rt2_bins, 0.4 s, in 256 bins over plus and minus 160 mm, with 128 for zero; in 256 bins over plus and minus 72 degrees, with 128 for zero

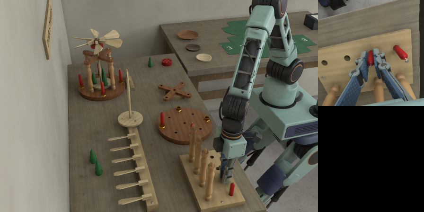R 396 289 50, 0 0 -100, 0 100 0, 13. Base. Camera 823 1000 900, -22 -79 -58, -96 27 -1

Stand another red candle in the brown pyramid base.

0 127 123 155 128 128 128 255 128 128 128
